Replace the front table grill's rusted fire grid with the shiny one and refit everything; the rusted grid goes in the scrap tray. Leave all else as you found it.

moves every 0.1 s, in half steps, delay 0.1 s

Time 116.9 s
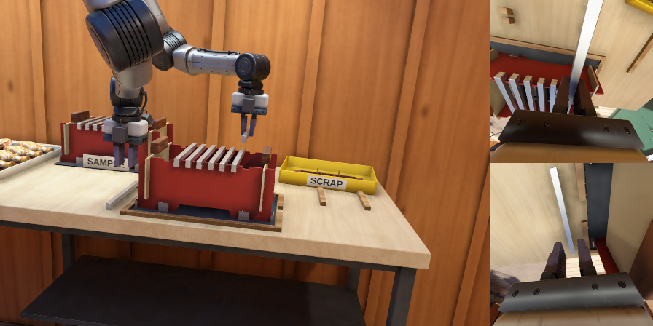C514 R427573504500600500599500489022e445493433 L505547527500600500599500488011e442495575

R496542500 L508490374e531496405
R500522500 L507494388
R500508500 L504510422
R500502500 L501528462
L498530490
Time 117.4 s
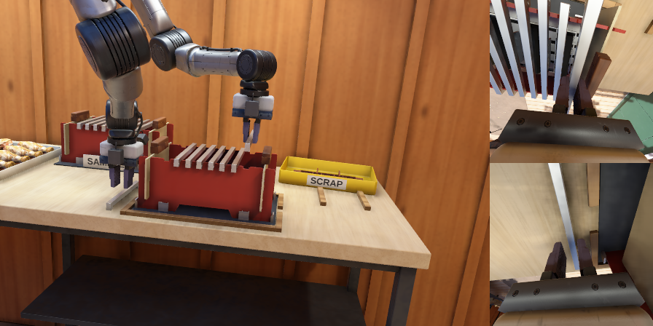C514 R426581504500600501599500489022e443494435 L506548500500600500599500489011e447494555

L500520498
hold
hold
hold
hold
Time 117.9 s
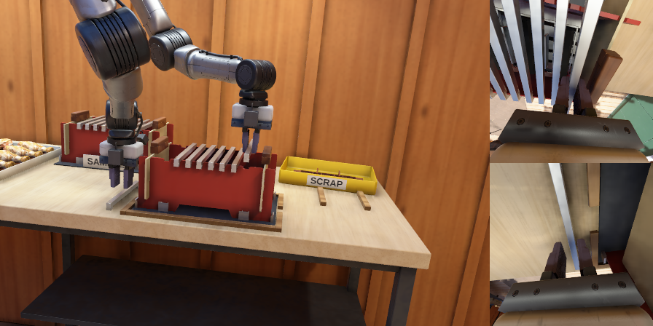C514 R426581504500600501599500489022e443494435 L506551499500600499599500489011e447494554

R502518500498500500500 L500516502502502500500
R502534500 L502532502
R500534502 L500534502
R500526500500502498500 L500524500
R500514500 L500512500
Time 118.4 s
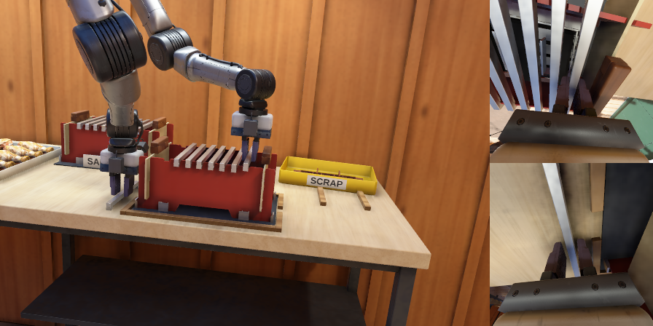C514 R427588504500600500599500489022e440496438 L506558499500600501599500488011e447494552

R500504500500500500500
hold
R502500500500500500484 L500502500500500500510
L502502500502500500504
hold
